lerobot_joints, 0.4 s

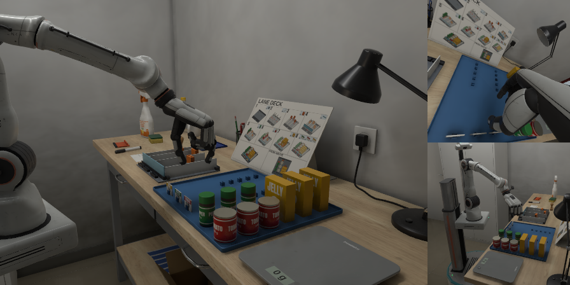R joints 31 -9 122 -19 35 6, 502 -268 137, 1 -1 -100, 78 -63 1, 34, tips 21 28 176, 22 105 178, 8 62 105, -14 57 94, -30 56 84. Torso joints 475. Base. Camera -159 -1023 423, 68 70 -23, 71 -70 -2
{"j1.pos": 31.5, "j2.pos": -8.6, "j3.pos": 121.6, "j4.pos": -18.8, "j5.pos": 34.6, "j6.pos": 5.6, "grip.pos": 25, "thumb_x.pos": 21.1, "thumb_y.pos": 28.0, "thumb_z.pos": 176.4, "index_x.pos": 21.6, "index_y.pos": 104.6, "index_z.pos": 177.9, "middle_x.pos": 8.5, "middle_y.pos": 61.7, "middle_z.pos": 104.9, "ring_x.pos": -13.7, "ring_y.pos": 56.8, "ring_z.pos": 93.6, "little_x.pos": -29.8, "little_y.pos": 55.5, "little_z.pos": 84.3, "t1.pos": 475.2, "forward.pos": 0.0, "left.pos": 0.0, "turn_left.pos": 0.0}

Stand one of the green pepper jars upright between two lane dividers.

{"j1.pos": 41.7, "j2.pos": -0.9, "j3.pos": 114.4, "j4.pos": -16.2, "j5.pos": 34.6, "j6.pos": 1.2, "grip.pos": 24, "thumb_x.pos": 21.2, "thumb_y.pos": 28.5, "thumb_z.pos": 176.4, "index_x.pos": 21.3, "index_y.pos": 105.1, "index_z.pos": 177.7, "middle_x.pos": 8.2, "middle_y.pos": 61.7, "middle_z.pos": 105.1, "ring_x.pos": -13.8, "ring_y.pos": 56.6, "ring_z.pos": 93.6, "little_x.pos": -29.4, "little_y.pos": 55.6, "little_z.pos": 84.3, "t1.pos": 475.2, "forward.pos": 0.0, "left.pos": 0.1, "turn_left.pos": 0.0}
